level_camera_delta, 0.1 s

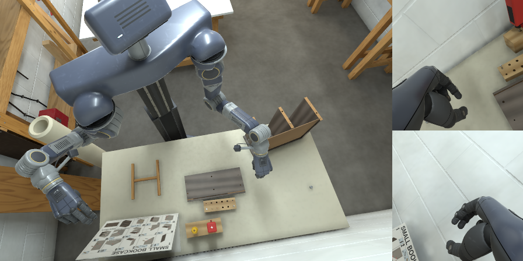R -409 697 14, 27 86 -44, 67 -50 -55, 30, tips 15 24 124, 23 69 125, 6 69 126, -10 40 66, -21 39 59. L 210 1010 210, 0 100 0, -21 0 98, 7, tips 15 -31 125, 15 -62 125, 6 -44 74, -10 -40 66, -22 -39 59. Base. Camera 2031, -7 91 40, 100 8 0

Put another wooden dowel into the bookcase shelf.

R500500500500500500501t500500500m500500500r500500500l500500499 L463524474500503500501t500500499i500500500m500500500r500500500l500500500
